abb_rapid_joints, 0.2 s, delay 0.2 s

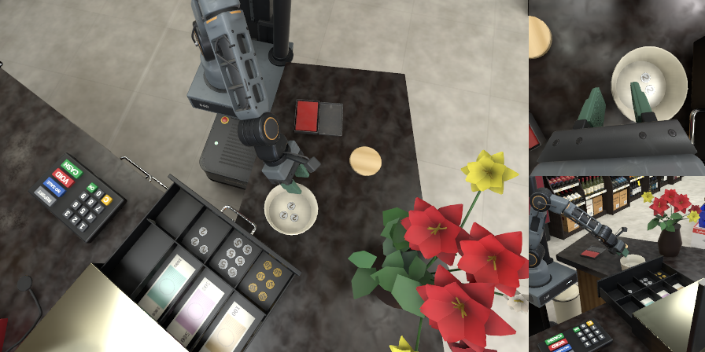R joints -36 13 116 49 25 92, 417 337 81, 23 57 -79, 97 -16 17, 42. Torso joints 501. Camera 635 339 781, -28 -12 -95, -28 96 -4
MoveAbsJ [-36.2,12.6,116.4,48.9,25.5,91.8], vmax, fine, tool0;
g_MoveTo 42.0;
Set_torso [501.0];

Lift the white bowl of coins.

MoveAbsJ [-37.7,19.5,115.4,59.7,21.0,81.2], vmax, fine, tool0;
g_MoveTo 37.1;
